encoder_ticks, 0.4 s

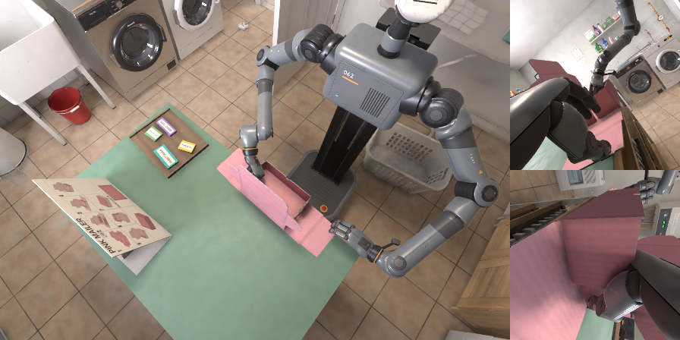R joints -9 50 -27 119 48 -27 -72, 503 -205 23, 72 -5 -69, 8 100 1, 0, tips 14 38 122, 24 51 125, 6 53 124, -13 53 120. L joints 17 60 -33 86 141 -73 -99, 445 206 55, -5 -62 -79, 1 79 -62, 46, tips 17 -15 123, 26 -78 125, 6 -78 124, -15 -78 121. Torso joints 758. Base. Camera 834 98 1124, -33 -26 -91, -61 79 -1
1944,2616,1735,3398,2590,1743,1231,0,14,38,122,24,51,125,6,53,124,-13,53,120,2239,2733,1676,3026,3652,1222,921,46,17,-15,123,26,-78,125,6,-78,124,-15,-78,121,758,0,0,2048

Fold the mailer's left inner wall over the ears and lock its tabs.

1939,2610,1726,3382,2584,1765,1212,0,21,66,110,22,34,117,6,46,121,-13,51,120,2238,2672,1670,2949,3639,1190,878,46,16,-15,123,27,-78,125,6,-78,124,-15,-78,121,757,0,0,2048
